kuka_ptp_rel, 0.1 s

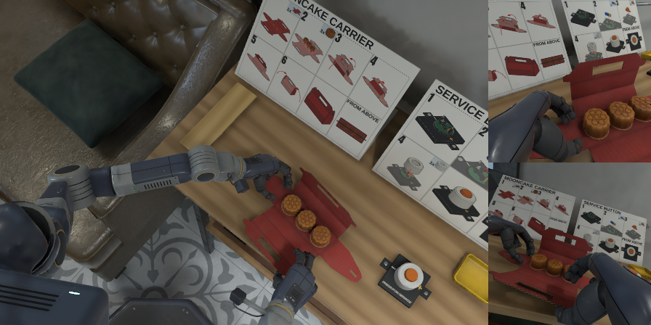R joints 71 55 -127 117 -22 -44 105, 452 -94 57, 37 40 -84, 92 -6 38, 47, tips 15 15 124, 23 77 126, 6 77 125, -10 40 66, -22 39 59. L joints 45 40 -79 82 45 -37 35, 574 61 19, 7 -56 -83, -99 4 -11, 32, tips 16 -24 125, 24 -70 125, 7 -71 125, -10 -40 66, -22 -40 60. Torso joints 564. Base. Camera 202 -188 1291, 26 26 -93, 73 -69 1

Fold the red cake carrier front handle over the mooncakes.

R: PTP_REL {A1 -3.57, A2 4.19, A3 4.19, A4 -0.14, A5 10.18, A6 -0.82, A7 -1.87}
R: GRIP(45.0)
R: SET_thumb({thumb_x -0.1, thumb_y 0.9, thumb_z 0.1})
L: PTP_REL {A1 0.01, A2 -0.06, A3 -0.03, A4 -0.09, A5 0.00, A6 0.11, A7 -0.07}
L: GRIP(35.4)
